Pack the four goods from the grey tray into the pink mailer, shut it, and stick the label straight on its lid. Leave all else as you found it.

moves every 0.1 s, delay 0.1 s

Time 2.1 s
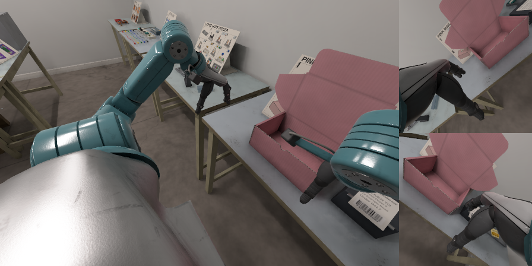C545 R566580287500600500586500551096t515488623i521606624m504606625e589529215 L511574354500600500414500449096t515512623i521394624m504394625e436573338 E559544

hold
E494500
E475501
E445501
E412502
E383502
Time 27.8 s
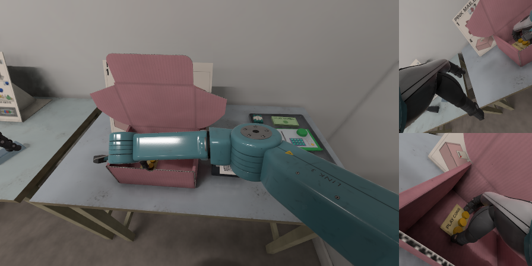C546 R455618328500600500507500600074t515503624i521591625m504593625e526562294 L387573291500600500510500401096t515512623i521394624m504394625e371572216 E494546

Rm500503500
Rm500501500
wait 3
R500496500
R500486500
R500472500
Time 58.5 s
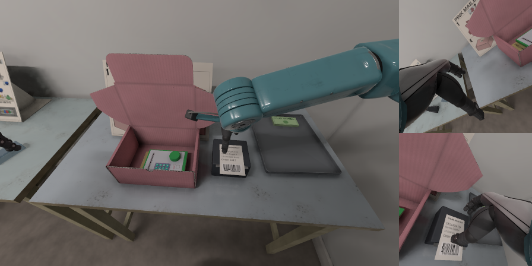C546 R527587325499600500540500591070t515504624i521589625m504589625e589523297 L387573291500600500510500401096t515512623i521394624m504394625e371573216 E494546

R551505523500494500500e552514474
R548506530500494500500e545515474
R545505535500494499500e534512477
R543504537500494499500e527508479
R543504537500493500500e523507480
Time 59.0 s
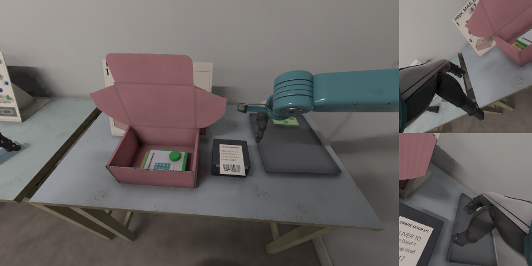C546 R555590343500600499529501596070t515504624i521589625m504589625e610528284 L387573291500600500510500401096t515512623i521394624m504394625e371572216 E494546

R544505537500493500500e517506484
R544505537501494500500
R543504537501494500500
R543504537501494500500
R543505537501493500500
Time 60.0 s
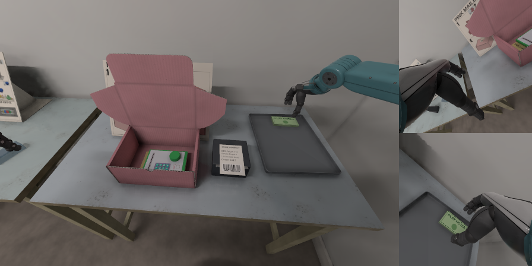C546 R596598378500600500510500600070t515504624i521589625m504589625e612536284 L387573291500600500510500401096t515512623i521394624m504394625e371572216 E494546

R507526509
R500518503
R499508500
R499501500500500500500
hold
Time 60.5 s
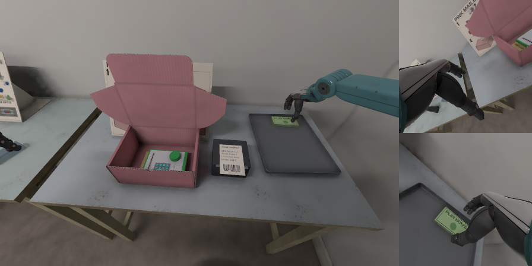C546 R598606380500600500510500600070t515504624i521589625m504589625e609540286 L387573291500600500510500401096t515512623i521394624m504394625e371572216 E494546

hold
R500507500
R500515500501500500500
R499520501
R499521501502499499500
R499517500
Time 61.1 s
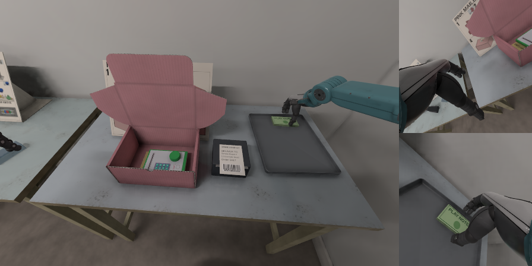C546 R598613380500600502509498600070t515504624i521589625m504589625e608544287 L387573291500600500510500401096t515512623i521394624m504394625e371572216 E494546

R500512498500500500500
R500507497
R500504495
R500502494
R500502495
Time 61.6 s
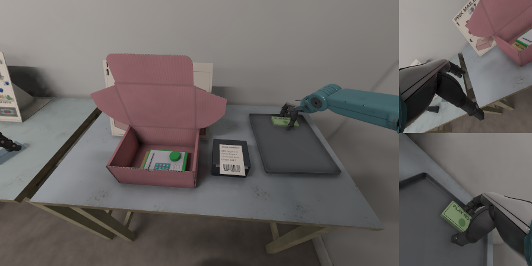C546 R598617378500600502509498600071t515504624i521589625m504590625e609545286 L387573291500600500510500401096t515512623i521394624m504394625e371572216 E494546

R500504499i500499500
R500506501m499499500
R500506502
R500504501
hold
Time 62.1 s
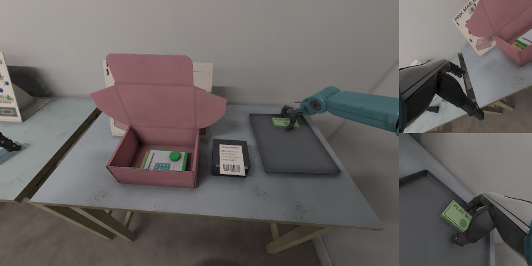C546 R598619378500600501509499600070t515504624i521589625m503589625e609546287 L387573291500600500510500401096t515512623i521394624m504394625e371572216 E494546

Rt500502500m501500500
Rt500502501
hold
Rt500505500i500497500m500497500
Ri500495500m500495500
Ri500495500m500495500
R500501500t500506500i500495500m500495500
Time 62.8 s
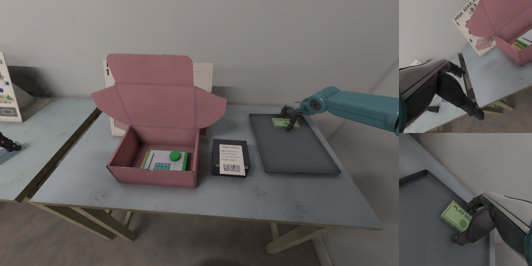C546 R598619378500600501509499600064t515506624i521585625m504585625e609546287 L387573291500600500510500401096t515512623i521394624m504394625e371572216 E494546

Rt500506500i500495500m500495500
Rt500506500i500495500m500495500
Rt500506500i500495500m500495500
Rt500506500i500495500m500495500
Ri500495500m500495500
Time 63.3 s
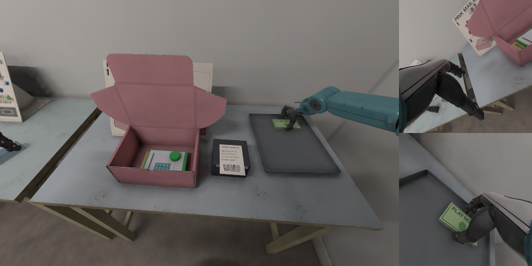C546 R598619378500600501509499600053t515510624i521577625m504578625e609546287 L387573291500600500510500401096t515512623i521394624m504394625e371572216 E494546

Rt501504500i500499500m499500500
R500501501t501509500i500497500m500499500
R500500501t501515499i500494499m500498499
R500498501t501515499i500492499m500496499
R500490501t501515499i500491499m500494499e502492498
R499478500e504486498
R495466496
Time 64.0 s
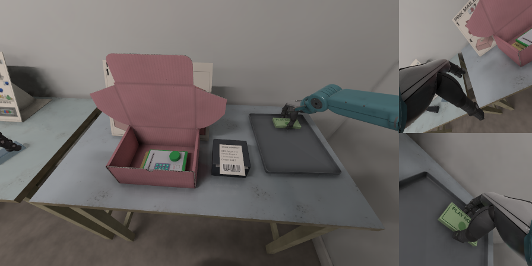C546 R597612378500600502509498600050t515512624i521577626m504577626e610543286 L387573291500600500510500401096t515512623i521394624m504394625e371572216 E494546

R489460490
R478464482
R467473474
R460482469
R457488467e507491491
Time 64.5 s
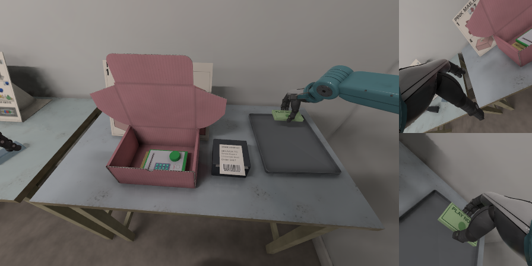C546 R585598368501600502510498600050t515512624i521577626m504577626e616535279 L387573291500600500510500401096t515512623i521394624m504394625e371572216 E494546

R456490466499499500500e503490495
R457491466
R457491466
R457491466
R456490467
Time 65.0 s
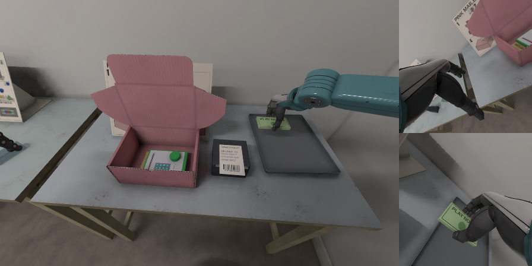C546 R562593350501600502509498600050t515512624i521577626m504577626e616533279 L387574291500600500510500401096t515512623i521394624m504394625e371573216 E494546

R456491466e488490512
R456491466499499500500
R457490467
R455491469
R454492471e466489524
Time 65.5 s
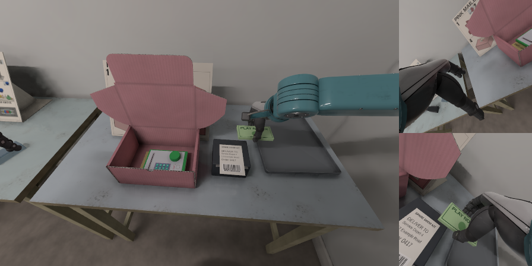C546 R536588331501600501508498600050t515512624i521577626m504577626e606528288 L387573291500600500510500401096t515512623i521394624m504394625e371572216 E494546

R451495477e460490526
R448497483499499500500t500515498e453491526
R446500489e449493524
R445500494499499501500e446496520
R444501497
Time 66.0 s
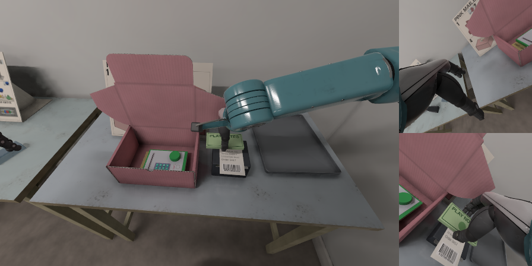C546 R511587325500600500507500600050t515512624i521577626m504577626e581524300 L387573291500600500510500401096t515512623i521394624m504394625e371572216 E494546

R445501499
R445500501
R445500502e445502503
R444501503e446502499
R445500504e447507496
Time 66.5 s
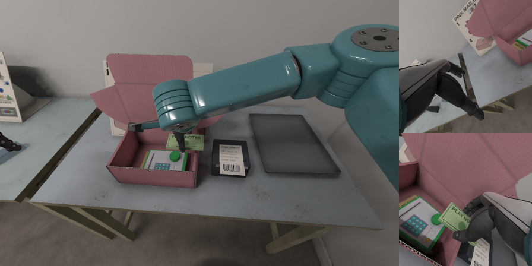C546 R482587325500600500507500600050t515512624i521577626m504577626e552525304 L387573291500600500510500401096t515512623i521394624m504394625e371572216 E494546

R445500504e449519494
R447499504e451526491
R457500503e460521490
R469500502
R484500502
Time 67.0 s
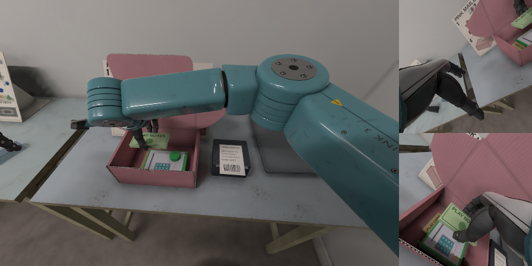C546 R458587326501600499507501600050t515512624i521577626m504577626e529534299 L387573291500600500510500401096t515512623i521394624m504394625e371572216 E494546

hold
hold
hold
hold
hold
R500510501e498510500
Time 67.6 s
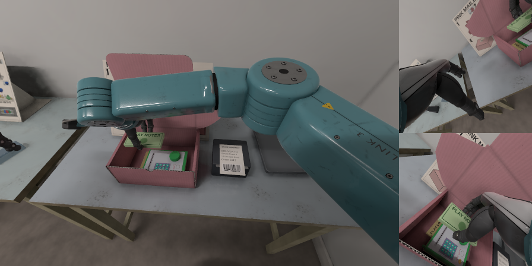C546 R456587326500600500507500600050t515512624i521577626m504577626e528534299 L387573291500600500510500401096t515512623i521394624m504394625e371572216 E494546

R500522501e500522501
R500536500e499534500
R500545500e499542498
R500541500e499539495
R500531500e499527495
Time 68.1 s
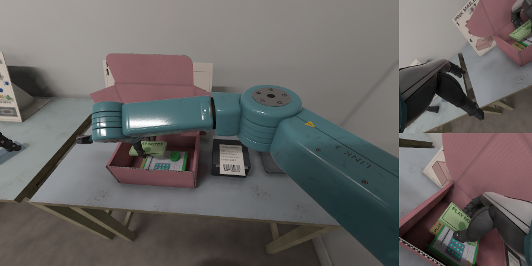C546 R456603327500600500507500600050t515512624i521577626m504577626e528551298 L387573291500600500510500401096t515512623i521394624m504394625e371572216 E494546

R500519500
R500511500
R500504500
R500501500
hold
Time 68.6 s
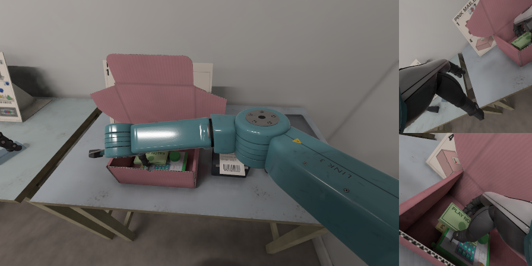C546 R456611327500600500507500600050t515512624i521577626m504577626e528555297 L387573291500600500510500401096t515512623i521394624m504394625e371573216 E494546

hold
Rt500507499i500495499m500497499
Rt500499500i500499500m500499500
Ri500501500m500501500
Rt500499500i500502500m500502500
Rt500499500i500503500m500503500
Rt500498500i500503500m500503500
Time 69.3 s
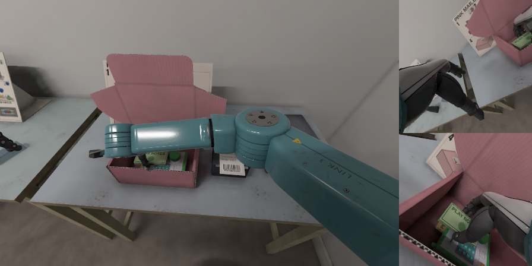C546 R456611327500600500507500600055t514509624i521579626m504580626e528555297 L387573291500600500510500401096t515512623i521394624m504394625e371573216 E494546

Rt500496500i500507500m500507500
Rt500497500
Rt501500500m500504500
hold
hold
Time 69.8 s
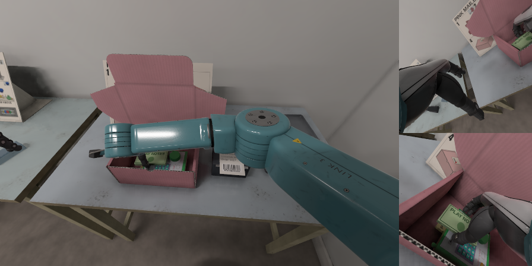C546 R456611327500600500507500600064t515507624i521586626m504586626e528555297 L387573291500600500510500401096t515512623i521394624m504394625e371573216 E494546

Rt500501500
R500496500
R500490500
R500478500
R501465500
R503455498
R506451496e505467506
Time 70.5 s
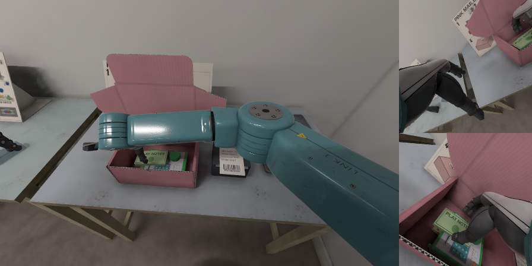C546 R457597327500600500507500600063t515508624i521586626m504586626e529549299 L387573291500600500510500401096t515512623i521394624m504394625e371573216 E494546

R513453492e513460508
R522459487e520457508
R525469485e522459505
R522479487e519472503
R515488491e513486502
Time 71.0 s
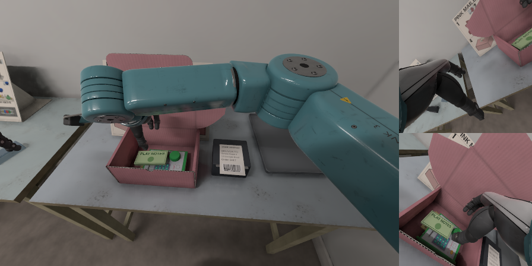C546 R465578321499600501507499600063t515508624i521586626m504586626e538529302 L387573291500600500510500401096t515512623i521394624m504394625e371572216 E494546

R507496497499500499500
hold
R499500499
hold
hold
